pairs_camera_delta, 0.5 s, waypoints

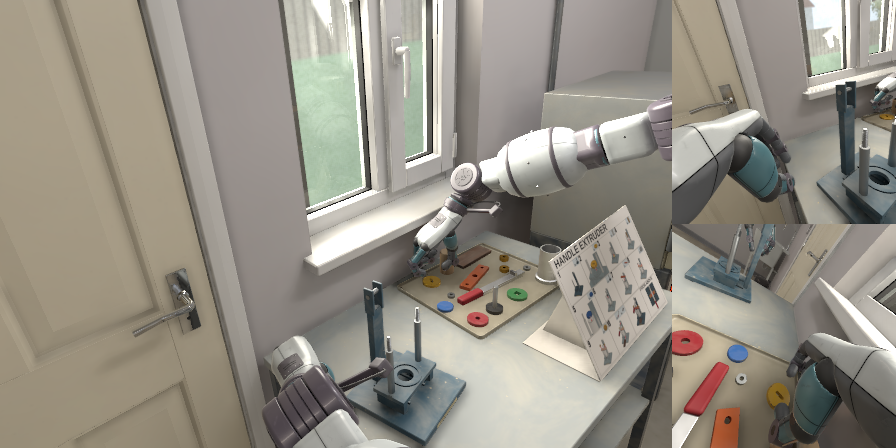R 255 127 1157, 6 89 45, -93 21 -29, 30, tips 24 23 134, 25 93 135, 8 54 93. L -28 267 733, 24 59 77, 59 54 -59, 18, tips 22 -38 153, 30 -77 154, 5 -78 154. Base. Camera 663, -9 -90 -42

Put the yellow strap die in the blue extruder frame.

R: position x=+1 y=+11 z=+6 rotation rx=+0.3 ry=-0.4 rz=-0.5 grip=-1 thumb thumb_x=+0 thumb_y=+0 thumb_z=+0 index index_x=+0 index_y=+0 index_z=+0 middle middle_x=+0 middle_y=+0 middle_z=+0 | L: position x=+0 y=+0 z=+0 grip=+1 thumb thumb_x=+0 thumb_y=+1 thumb_z=+0 index index_x=+0 index_y=-2 index_z=+0 middle middle_x=+0 middle_y=-1 middle_z=+0 | base forward=+0 left=+0 turn_left=+0.0
